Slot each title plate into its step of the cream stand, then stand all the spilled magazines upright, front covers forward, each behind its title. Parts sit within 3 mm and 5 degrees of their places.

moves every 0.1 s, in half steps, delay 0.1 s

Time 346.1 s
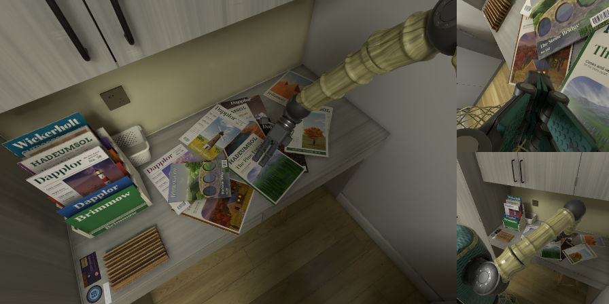C556 R515696370440561448533578553000e590559345

R524572552480524492500
R516562535489518494500
R507554521493510496500
R501546510497506497500
R500538503
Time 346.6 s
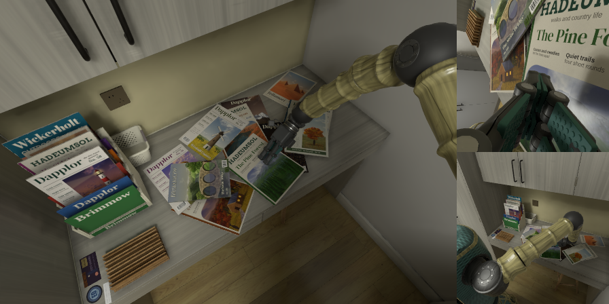C556 R520714381435557449545582535000e588580350

R500524500
hold
hold
hold
hold
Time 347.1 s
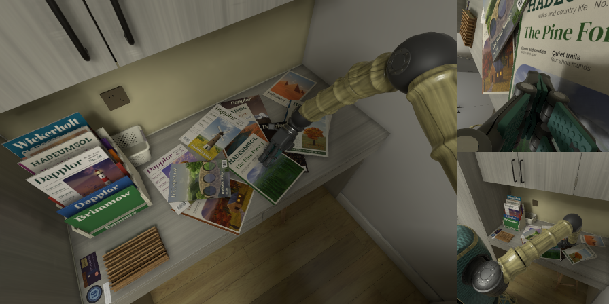C556 R520719381435557450546582535000e588585351

R500502500
R499508499
R499510499
R499510499
R499510499
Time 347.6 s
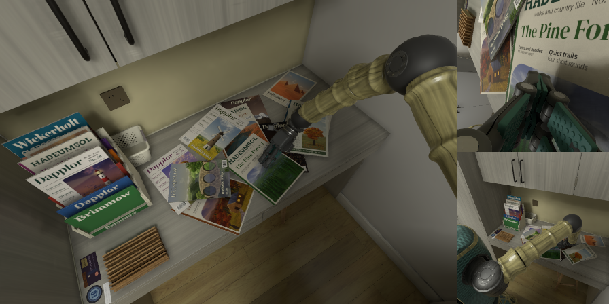C556 R520721381435558450546582535000e587586351

R499510499
R499510499
R499510499
R499512499
R499498499
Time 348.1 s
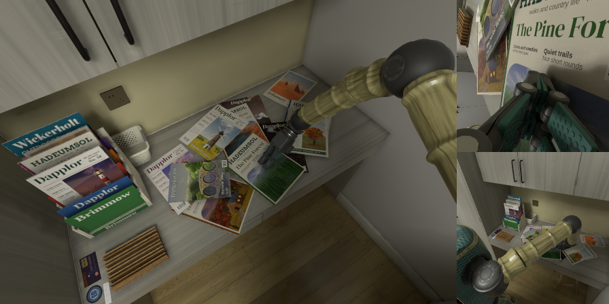C556 R520723381435557450545582535000e587588351

hold
hold
hold
hold
hold
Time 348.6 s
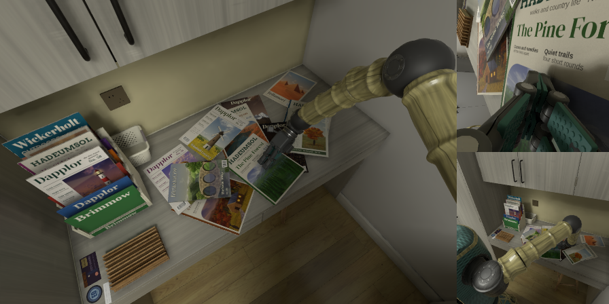C556 R520723381435558451546582535000e587588351

R500502500
R500506500
R500508500
R500506500
R504504490
R513504476
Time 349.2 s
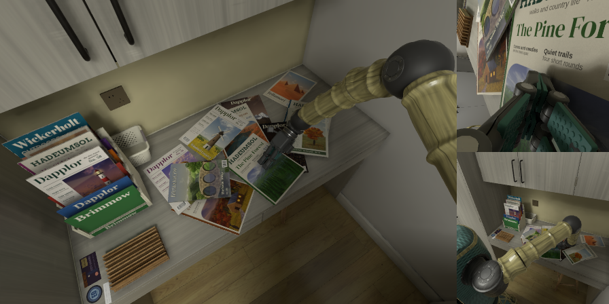C556 R520723381435557450545582535000e587589351

R520506463
R523506458
R523504458
R523504458
R523504458
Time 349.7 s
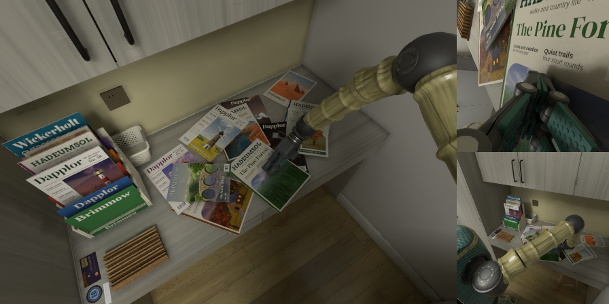C556 R525723372434557451545582535000e592585351

R524504459
R524504459
R523504458
R520504460
R518504465
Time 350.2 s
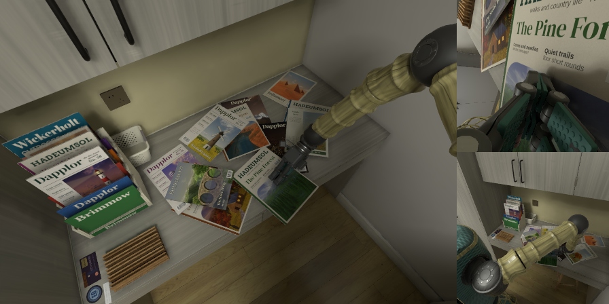C556 R530724362434557451545582535000e598581350

R514504475
hold
hold
hold
R501480499
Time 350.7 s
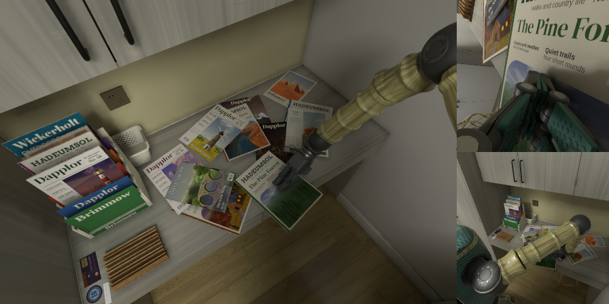C556 R533724357435557451545582535000e601579350

R507460496499502501540
R533458490497514508540
R561470484496526513540
R583484479493536518540e619504480
R592494476493540521540e603510479
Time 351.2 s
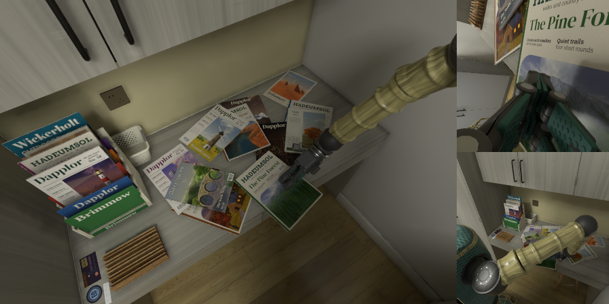C556 R540716354427553457545585529001e615574347

R593500475494542523535e592518479
R595500476494542523500e615526468
R598500476494542523500e641538452
R599502475493542524500e647550441
R592510476493540527500
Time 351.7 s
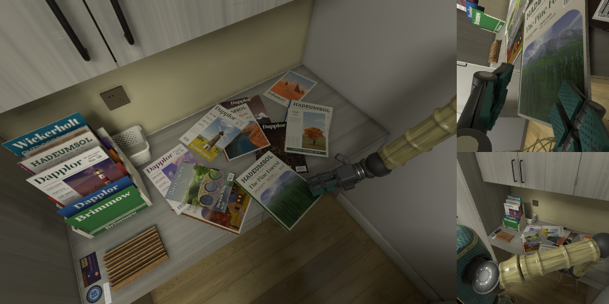C556 R566716348407534488533594508056e646580339

R578520479494534528500
R547530487497520525500e545578477
R517536494500508523500
R500540497501502521500
R487534499503502517500e445558535
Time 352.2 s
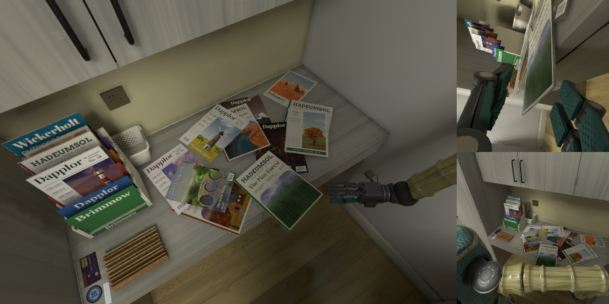C556 R583722345401510511510599498056e667599329

R465524501501502513500e435542540
R445514507501500507500e455530525
R443506506e470518516
R451498504e476506513
R462498504499500499460e476500513
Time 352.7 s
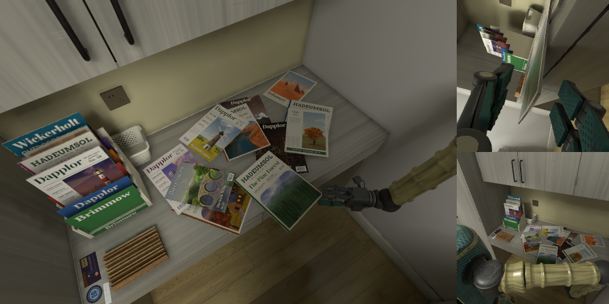C556 R574728345401500512500600500056e656610336

R475500503499500499460e487498507
R489498500500500500460e494500503
R499498499500500500469
hold
hold
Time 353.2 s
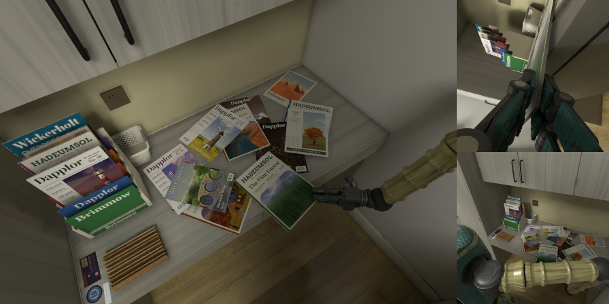C556 R568728346401500512500600499003e652610338

hold
hold
R499476499503502506500
R499452499503502511500
R496436493504506516500
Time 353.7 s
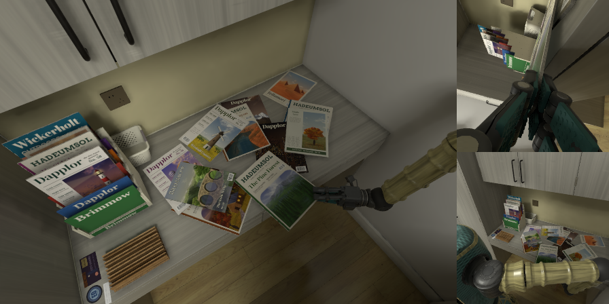C556 R568725346401498513498600500003e653610337

R489434486506512517500
R479456473506526511500
R469482460504538507500
R463496452501546504500e516556484
R460498449500546503500e497562494
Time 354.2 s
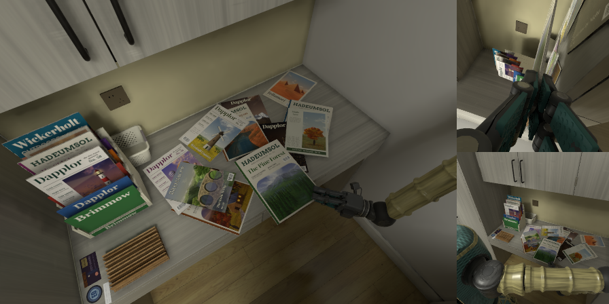C556 R563714340408489536490599506003e664609331

R460500449501546501500e480570503
R460500449501546501500
R459500453501544501500
R456500459501544501500
R449502466501546501500
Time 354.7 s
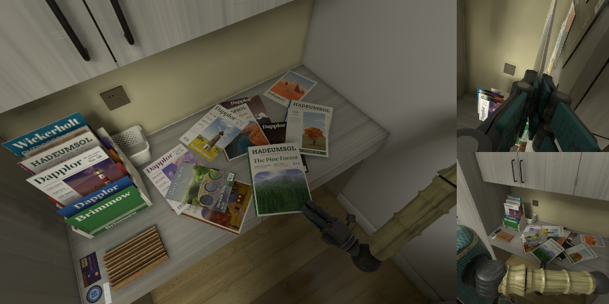C556 R552714327434489574494599509003e658629332

R445504473501546501500
R442504482501546501500
R442502487501544501500e428606482
R449502491501534501500e470604459
R462504493501526501500e500596446
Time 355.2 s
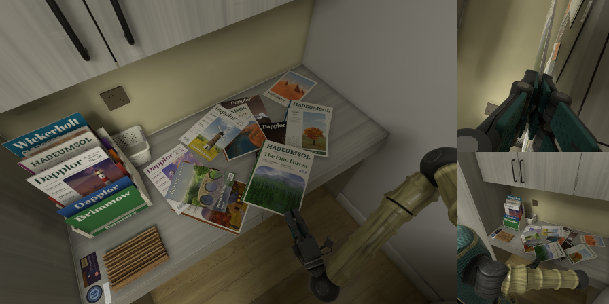C556 R538715322473490596498600510003e636657332

R467502496501522501500e510594436
R466502497503522500500e507596428
R466502497503522500500e500598421
R467502496503524500500e489600415
R467502496503524500500e479598411
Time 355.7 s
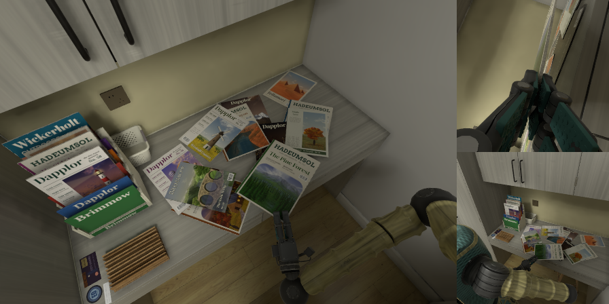C556 R529715321497491600501600509003e636683314

R465506496500526500500e469594407
R462514496499526501500e456592402
R467524496497522500500e456582405
R480538494494514500500e473560419
R492544497494506503500e490542431
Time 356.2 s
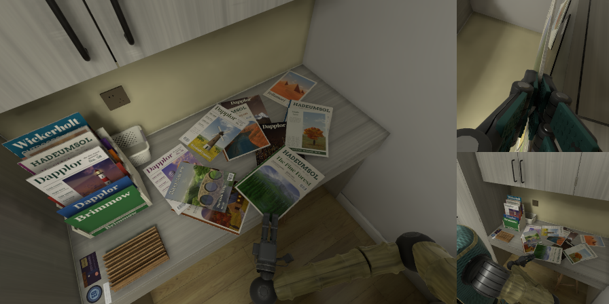C556 R521720321520495598502600504003e627708289

R496540499494502503500e501532436
R499530499496500501500e504522453
Re503510477
hold
hold
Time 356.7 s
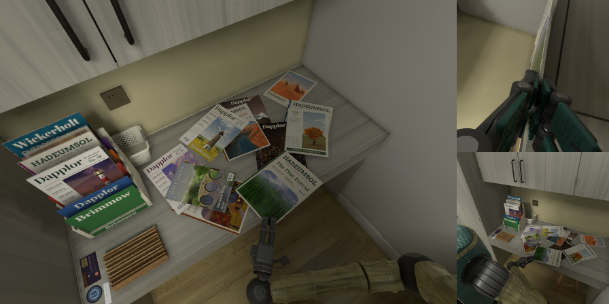C556 R520727320522499598501600500003e626716275

R499500499500500500540
R499500499500500500540
R500500500500500500540
R500500500500500500523
R500500500
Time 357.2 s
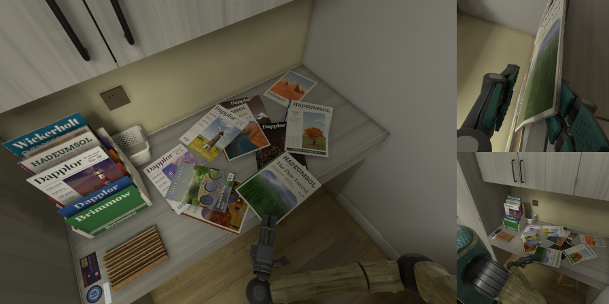C556 R520727320522500598501600500048e626716275

hold
R507500504500496500500e517498494
R520500514500488500500e547492484
R537500525500478500500e579476492
R554500534500470500500e607450517
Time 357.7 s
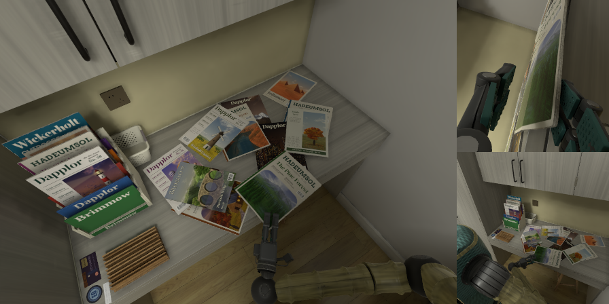C556 R523727322516500599500600500052e631715273

R561500541500464500500e622426537
R566502544500462500500
R568500545500460500500
R568500545500460500500
R568500545499462499500
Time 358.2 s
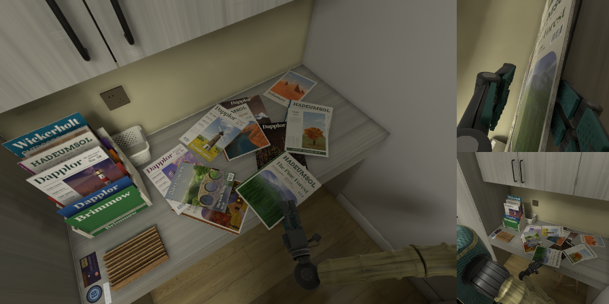C556 R540727334482500598500600500052e662695282

R568500545499462499500
R566498547500460500500
R568500545500460500500
R566502544500462500500
R561502538499466499500
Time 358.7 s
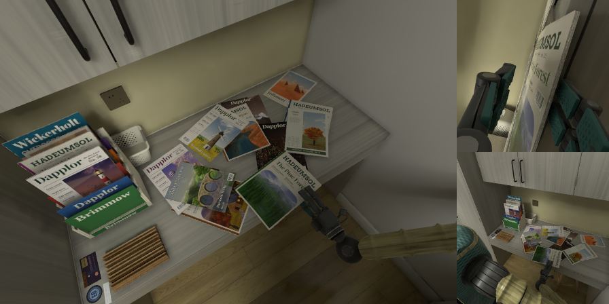C556 R559727347448500585500600500052e686662290

R549500533499472499500
R534498523500480500500
R520500514500488500500
R508500506
hold
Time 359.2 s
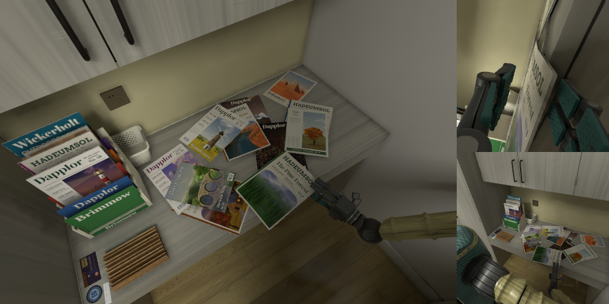C556 R569728353432500573500600499052e694646292

hold
R499498499500500500460
R497498500500500500460
R497500500500500500460
R499500499500500500464
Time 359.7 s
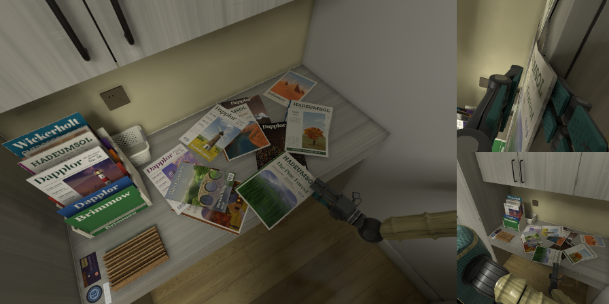C556 R569727353432500573500600499023e694645292

hold
hold
hold
hold
R497484514504494496500
R493466530510488490500
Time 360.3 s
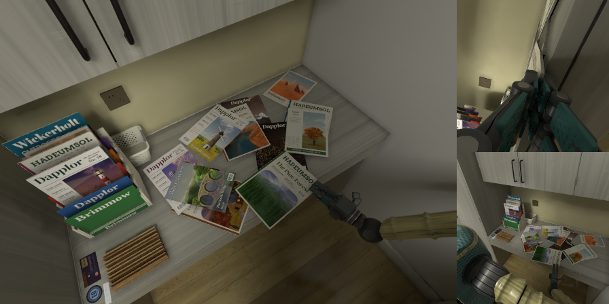C556 R569727353432500573500600500003e694645292

R489446548517482483500
R484430558523476480500
R484420566527474479500
R480418568528472477500e506462508
R470418561531472477500
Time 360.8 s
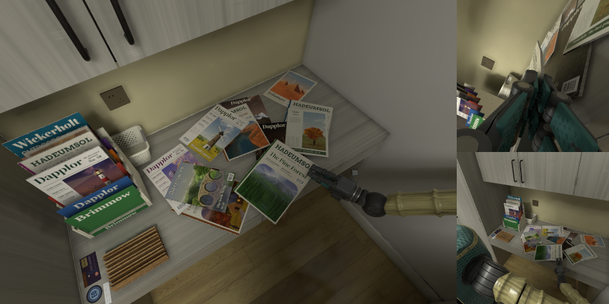C556 R566713366419502559515597518003e696634296

R463420551533472482500
R459420547534472483500
R456422541535470484500
R456426530535470487500
R455430520535470490500
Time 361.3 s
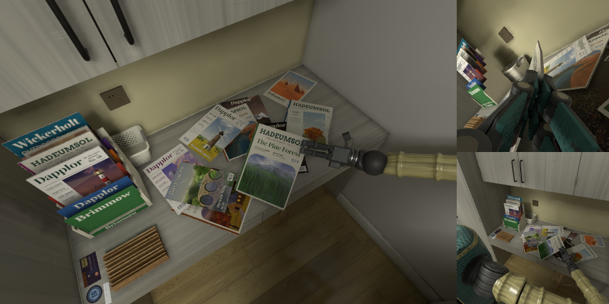C556 R556691380406505534524582552003e694627301

R455434511537472492500
R455434506538470493500
R455426503538470496500e476498527
R456414504538470499500e476496527
R459404501535472501500
